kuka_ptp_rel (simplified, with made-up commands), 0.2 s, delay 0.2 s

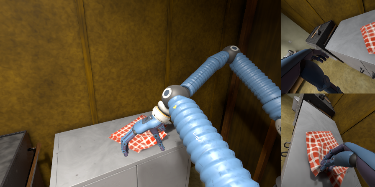R joints -10 129 14 122 80 -48 74, 656 -422 968, -1 1 -100, 97 -26 -1, 0, tips 14 31 144, 23 43 143, 7 47 142, -10 42 138. L joints 105 13 -73 91 60 -98 71, 774 -128 1068, 0 0 -100, -100 0 0, 116, tips 15 27 139, 23 -111 142, 6 -111 142, -10 -112 137. Torso joints 233. Camera 796 333 1455, -2 -94 -33, -100 2 -1

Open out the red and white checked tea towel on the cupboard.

R: PTP_REL {A1 -1.47, A2 -0.13, A3 -0.03, A4 0.03, A5 -1.93, A6 0.60, A7 1.45}
L: PTP_REL {A1 0.01, A2 0.03, A3 0.01, A4 0.05, A5 0.00, A6 -0.02, A7 0.03}
